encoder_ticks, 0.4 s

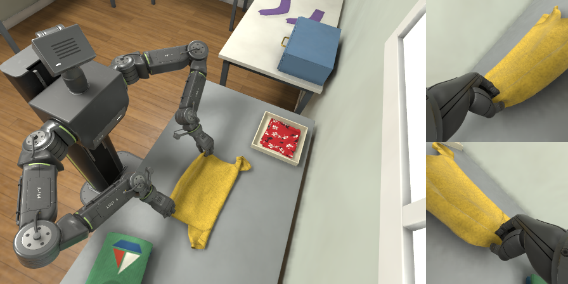R joints 101 51 -118 133 38 -69 95, 464 -149 849, 8 1 -100, 100 3 8, 3, tips 13 34 102, 17 50 105, 3 49 104, -11 45 102, -23 47 92. L joints 97 51 -112 129 40 -64 85, 482 137 849, 8 -1 -100, -99 15 -8, 4, tips 13 -34 103, 17 -50 105, 3 -50 104, -11 -46 102, -23 -47 92. Torso joints 626. Base. Camera 662 -378 1797, -15 52 -84, 90 42 10
3201,2629,710,3561,2480,1258,3133,3,13,34,102,17,50,105,3,49,104,-11,45,102,-23,47,92,3153,2630,772,3511,2498,1315,3017,4,13,-34,103,17,-50,105,3,-50,104,-11,-46,102,-23,-47,92,626,0,0,2048

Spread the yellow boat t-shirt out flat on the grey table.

3209,2631,716,3554,2480,1262,3124,0,14,43,99,17,43,103,4,47,104,-11,45,102,-23,47,92,3161,2631,778,3510,2498,1313,3013,0,15,-43,100,17,-43,103,3,-47,103,-11,-45,102,-23,-46,92,626,0,0,2048
